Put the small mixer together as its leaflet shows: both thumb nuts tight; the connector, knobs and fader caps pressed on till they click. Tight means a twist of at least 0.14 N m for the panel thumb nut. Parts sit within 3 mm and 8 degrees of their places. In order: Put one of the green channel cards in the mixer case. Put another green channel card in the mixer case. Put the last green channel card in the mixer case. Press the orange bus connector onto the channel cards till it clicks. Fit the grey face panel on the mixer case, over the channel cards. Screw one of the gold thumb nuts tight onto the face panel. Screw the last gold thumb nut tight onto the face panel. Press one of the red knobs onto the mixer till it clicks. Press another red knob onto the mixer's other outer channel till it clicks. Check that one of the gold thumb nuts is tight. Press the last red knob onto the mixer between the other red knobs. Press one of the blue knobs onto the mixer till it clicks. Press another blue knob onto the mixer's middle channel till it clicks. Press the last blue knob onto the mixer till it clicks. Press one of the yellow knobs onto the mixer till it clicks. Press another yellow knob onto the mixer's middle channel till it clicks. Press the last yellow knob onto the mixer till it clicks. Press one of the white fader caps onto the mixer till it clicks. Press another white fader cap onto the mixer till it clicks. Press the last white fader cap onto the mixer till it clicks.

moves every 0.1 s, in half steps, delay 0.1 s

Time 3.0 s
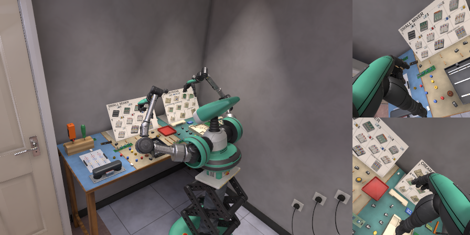C526 R538667691499600500426499567096t515488623i521606624m504606625r487607622l472604602e615678693 L464675604500600500573500432066t515510624i515400625m506457575r490460566l479461560e470688530

R533538533500492500500e567516500 L467540515500502500500t500487500i500511500e500508471
R547558546500488500500e580538503 L452558522t500490500i500511500e506512465
R559574562500486500500e591556501 L436578527502504499500t500489500i500512500e499526469
R565580567500484500500 L425590532503504498500t500488500i500511500e500534478
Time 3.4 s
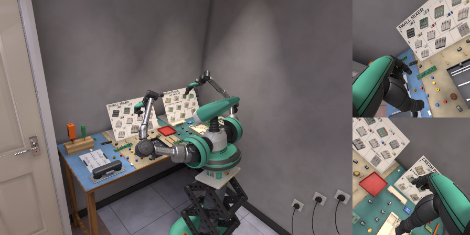C526 R545676699499600500422500562096t515488623i521606624m504606625r487607622l472604602e627682693 L456684607500600500573500431043t515495625i515418626m506457575r490460566l479461560e470690526

R560576563499484498500 L417600534503504498500t500490500i500512500e497544488
R550562551500488500500 L417600534504506500500t500490500i500506500e497544495
R533542533500492500500 L417604534t500491500i500506500
R519522519502496499500 L417600534503504501500t500490500i500504500
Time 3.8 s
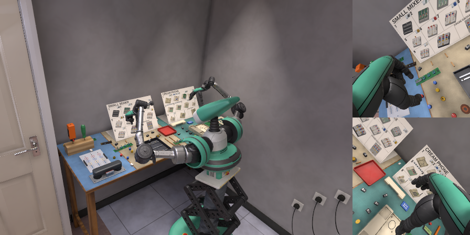C526 R556690711499600500416500555096t515488623i521606624m504606625r487607622l472604602e643692691 L440704614502600502570500428023t515482625i515429626m506457574r490460566l479461560e470698524

R508510509 L417602534502504499500t500495499i500509498m500500499l500500499
R502502503500500500500 L417602534503504498500t500500499i500502500m500499500l500499500
R500500500 L424606533504504500500t500499500i500501500
L435604528503504501500t501486497i502512497m500500499r500500499l500500499
